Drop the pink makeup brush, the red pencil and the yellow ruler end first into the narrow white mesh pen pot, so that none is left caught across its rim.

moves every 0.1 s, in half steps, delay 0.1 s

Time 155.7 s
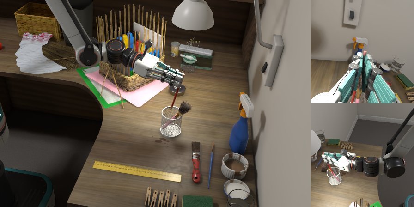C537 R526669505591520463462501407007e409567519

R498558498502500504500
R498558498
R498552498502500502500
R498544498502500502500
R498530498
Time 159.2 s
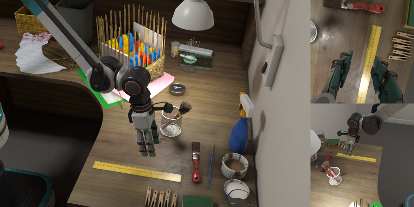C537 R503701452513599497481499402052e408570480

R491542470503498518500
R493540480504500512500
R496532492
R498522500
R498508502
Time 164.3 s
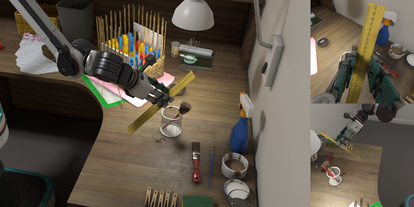C537 R514660477567561543541518411034e389548481

R511466536511484470500
R511470536511484470500
R511474536511482468500
R511476536511482468500
R509480534511484470500
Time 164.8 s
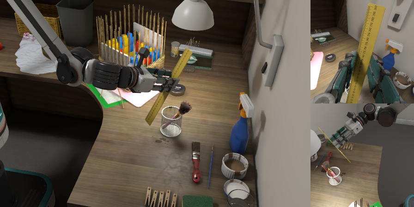C537 R517652487573535559559511420034e394554480

R509484534511484470500
R509488532509484472500
R507490528509488478500
R503492520507492484500
R500494512504494490500
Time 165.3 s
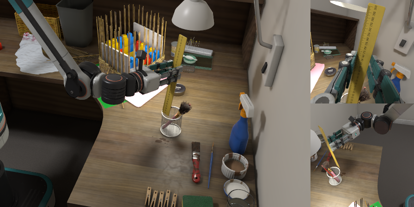C537 R520649496570512570571502429034e401562479

R500496504
R498496500500500498500
hold
hold
R500506502
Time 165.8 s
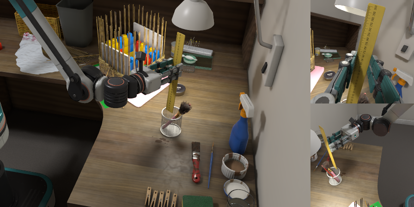C537 R520649497569509572572500430034e402563479

R500514502498498502500
R502526504
R502536504496500504500
R502546506496502506500
R502552508496500506500
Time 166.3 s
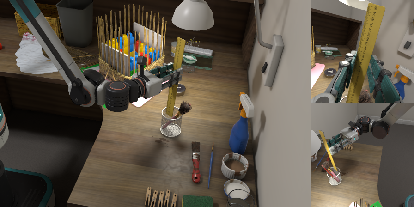C537 R521656498569512572572500431034e405568478

R504556508494500504500
R504556506494500504500
R502550506496500506500
R500542506496500506500
R500528504496500504500
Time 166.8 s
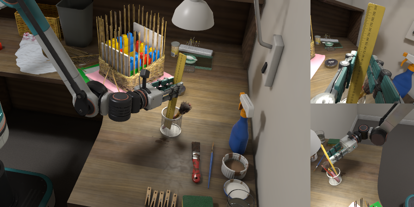C537 R522672500568518571572501431034e411577478

R500516502
hold
R498498500
hold
hold
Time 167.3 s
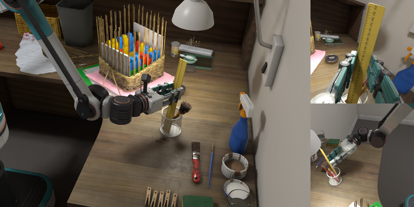C537 R523676500568520571572501431034e412578478

R498498500500500500514
hold
hold
R498496500
hold
hold
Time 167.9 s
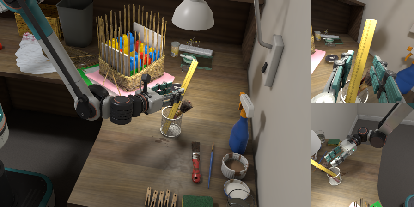C537 R523676500568520571572501431048e412578478

R494494496500500500510
R488492490
R481484481500500500531
R471474471
R461466461500500500540
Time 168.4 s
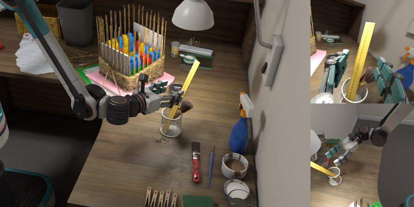C537 R519673496568520571572501431089e409575476

R455458455500500498531
R457454457
R461456463
R471466471
R481476481
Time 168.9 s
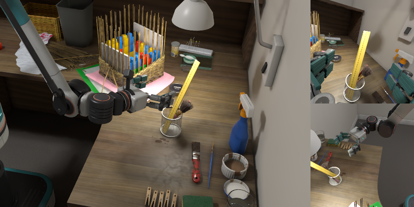C537 R508662485568519571572500430120e400565471

R490486490
R494492496
hold
hold
hold
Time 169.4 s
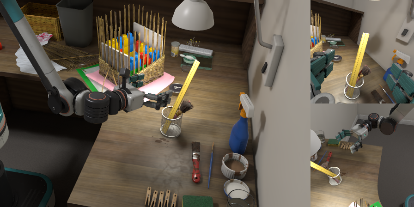C537 R507661484568519571572500431120e399564470

hold
hold
hold
hold
hold
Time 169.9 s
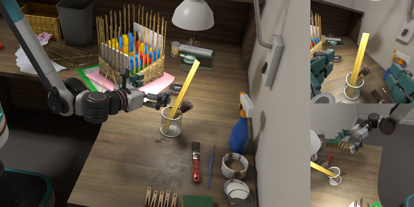C537 R507661484568519571572500431120e399564470

done
